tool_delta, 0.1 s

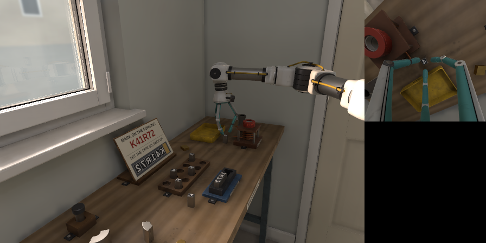R 190 434 1114, 8 100 -5, -99 9 6, 35, tips 0 -23 200, 21 12 199, -20 12 199. Base. Camera 499, -1 32 95, 100 4 0

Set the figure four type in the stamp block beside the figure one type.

R500501502500500500500t500501500i501500500m500500500
